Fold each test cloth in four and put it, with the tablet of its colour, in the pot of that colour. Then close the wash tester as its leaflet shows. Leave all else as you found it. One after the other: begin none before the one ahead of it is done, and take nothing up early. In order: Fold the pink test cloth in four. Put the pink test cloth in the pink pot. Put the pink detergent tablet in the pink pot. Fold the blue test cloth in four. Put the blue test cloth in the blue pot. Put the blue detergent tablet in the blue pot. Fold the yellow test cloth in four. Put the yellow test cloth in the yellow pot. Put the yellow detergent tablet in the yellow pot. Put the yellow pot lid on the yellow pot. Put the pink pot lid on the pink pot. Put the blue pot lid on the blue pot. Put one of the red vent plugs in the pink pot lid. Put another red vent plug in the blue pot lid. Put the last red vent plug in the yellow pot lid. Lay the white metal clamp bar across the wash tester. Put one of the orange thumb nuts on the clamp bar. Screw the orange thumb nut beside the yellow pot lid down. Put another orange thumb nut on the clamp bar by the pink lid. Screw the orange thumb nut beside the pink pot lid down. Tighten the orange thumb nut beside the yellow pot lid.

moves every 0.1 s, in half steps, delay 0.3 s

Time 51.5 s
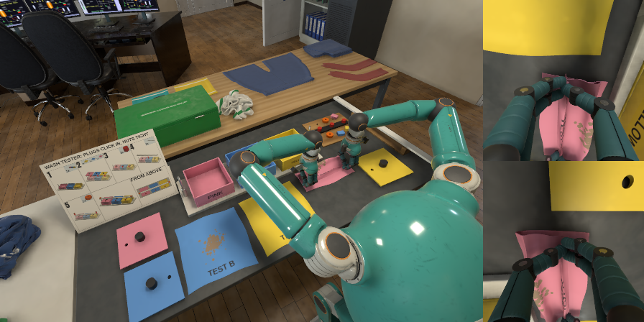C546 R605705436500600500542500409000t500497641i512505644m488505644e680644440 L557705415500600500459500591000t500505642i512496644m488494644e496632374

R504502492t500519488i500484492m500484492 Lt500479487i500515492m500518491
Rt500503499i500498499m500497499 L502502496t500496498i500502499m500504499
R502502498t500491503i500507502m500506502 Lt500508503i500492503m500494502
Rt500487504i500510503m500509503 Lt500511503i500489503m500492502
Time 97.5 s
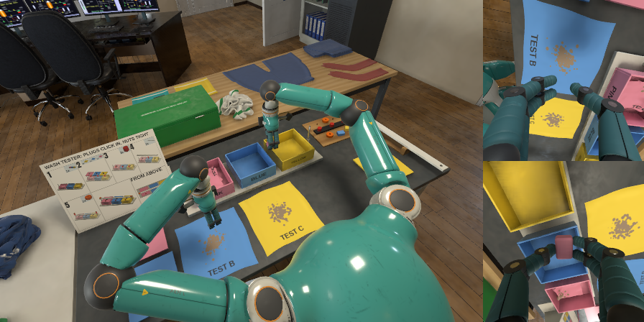C546 R518664434500600500518500402022t500481645i512520647m488520646e589627421 L461669354499600500449499586020t500519645i512482647m488482646e423624291

B504537489
B504536489
B503535490
B503533490
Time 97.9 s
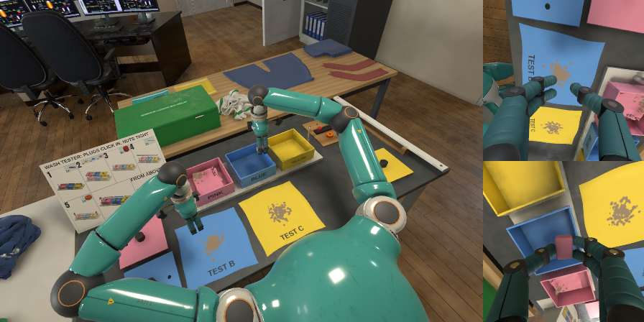C546 R508664428500600500515500401022t500481645i512520647m488520646e578627413 L448669350499600500452499588020t500519645i512482647m488482646e408624289

B503532490
B503530491
B503528492
B503526492
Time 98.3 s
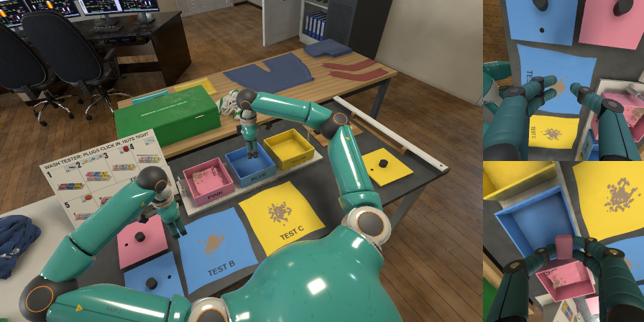C546 R499664423500600500512500401022t500481645i512520647m488520646e568627406 L436669347499600500455499589020t500519645i512482647m488482646e394624287

B502524492
B502521493
B502519495
B501517495
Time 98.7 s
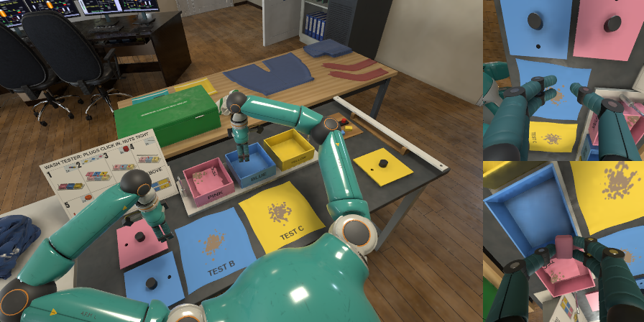C546 R491664420500600500509500400022t500481645i512520647m488520646e561627401 L427669346500600500457500590020t500519645i512482647m488482646e384624286

B501514496
B501512497
B501509497
B501506498
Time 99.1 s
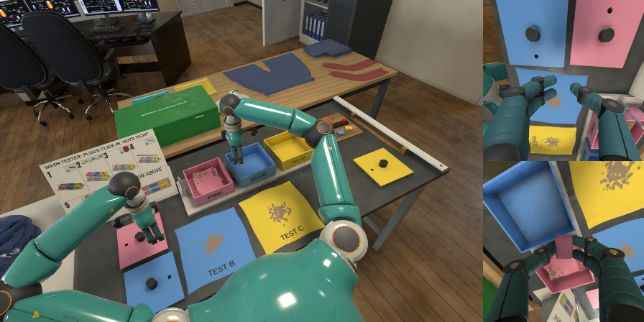C546 R486664418500600500508500400022t500481645i512520647m488520646e555627397 L421669344500600500458499591020t500519645i512482647m488482646e377624286

B500503499
hold
hold
hold
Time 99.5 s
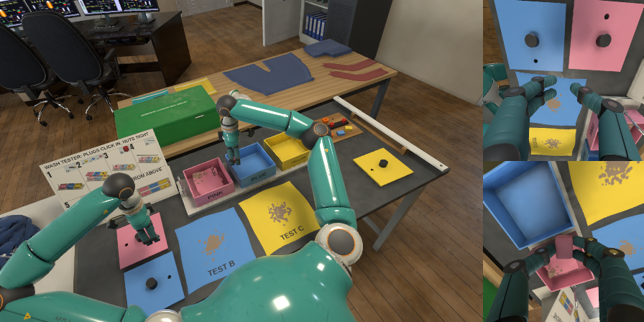C546 R484664417500600500507500400022t500481645i512520647m488520646e553627396 L419669344500600500459500591020t500519645i512482647m488482646e374624286

hold
hold
hold
R492500500
R480500499
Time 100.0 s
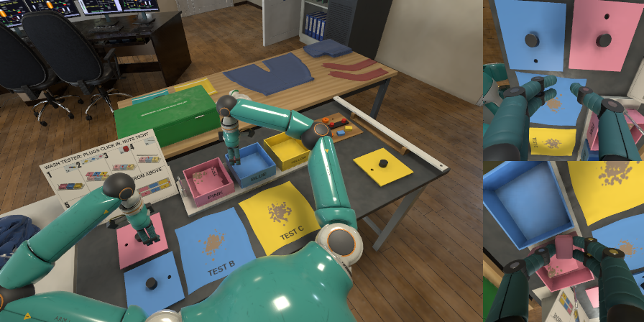C546 R485664417500600500507500400022t500481645i512520647m488520646e553627396 L419669344500600500459499591020t500519645i512482647m488482646e374624286

R464502498500498500500
R450504498500496500500
R438510497500494500500
R434514497
R438518497502496500500
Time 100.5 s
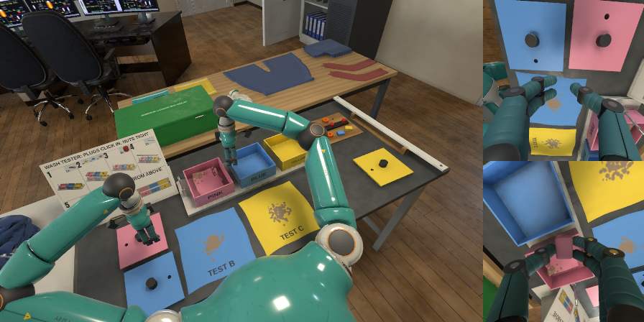C546 R479664417500600499508499400022t500481645i512520647m488520646e546627396 L419669344499600500459499591020t500519645i512482647m488482646e374624286

R444520499502494500500
R450524500e453506488
R456526498500496500500
R462526498502494502500
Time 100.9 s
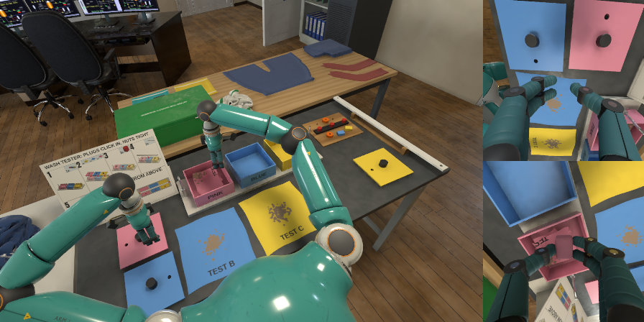C546 R465667416500600500512500401022t500481645i512520647m488520646e532629394 L419669344499600500459499591020t500519645i512482647m488482646e374624286

R470530501502494502500
R476534501
R482540501500498500500
R486550501
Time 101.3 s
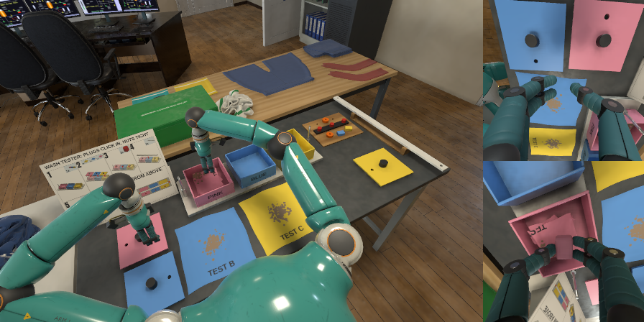C546 R456673416500600500516500401022t500481645i512520647m488520646e525632392 L419669344499600500459499591020t500519645i512482647m488482646e374624286

R488558499
R492558500
R496558500e502524506
R498552500e502518506
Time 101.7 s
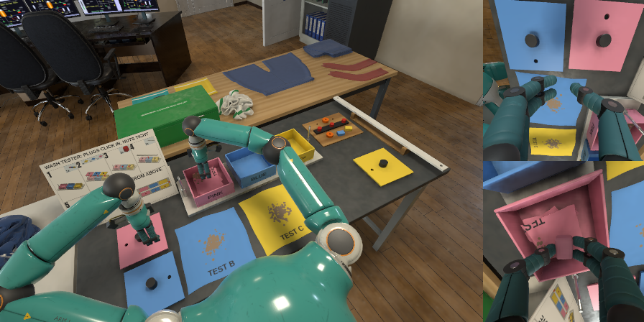C546 R452683416500600500517500402022t500481645i512520647m488520646e522638393 L419669344500600500459499591020t500519645i512482647m488482646e374624286

R500542500
R502530498
R502518500
R500508500
